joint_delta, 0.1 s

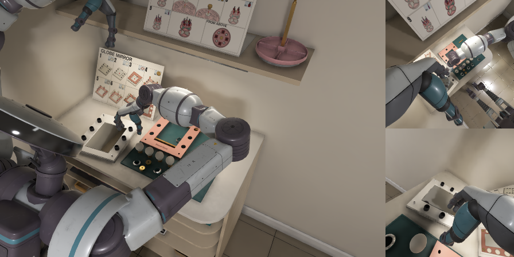R joints 127 26 -99 101 114 -50 -28, 633 134 90, -9 0 -100, -8 100 1, 78, tips 21 6 153, 33 105 154, 9 104 154. L joints 162 39 -88 82 132 -115 45, 574 154 587, -68 0 -74, -71 27 65, 119, tips 21 14 152, 30 -130 154, 6 -130 154. Torso joints 354. Base. Camera -89 -512 1017, 65 28 -70, 42 -91 3

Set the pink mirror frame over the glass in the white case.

R505542499495515482460490t500506500i500497500m500497500 L502499501498501498500500 T498 B500500500
